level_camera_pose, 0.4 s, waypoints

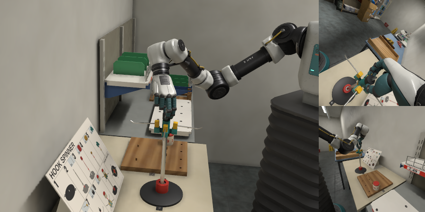R 53 444 1098, 0 100 0, 25 0 -97, 25, tips 15 25 124, 24 64 125, 6 66 126, -10 40 66, -21 39 59. Base. Camera 764, 2 35 93, 100 -6 0
R513611525500600500525500403025t500500500i500500500m500500500r500500500l500500500 B500500500

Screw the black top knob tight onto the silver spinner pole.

R514611525501600500451501413007t502523493i498490497m500489496r500501498l501501497
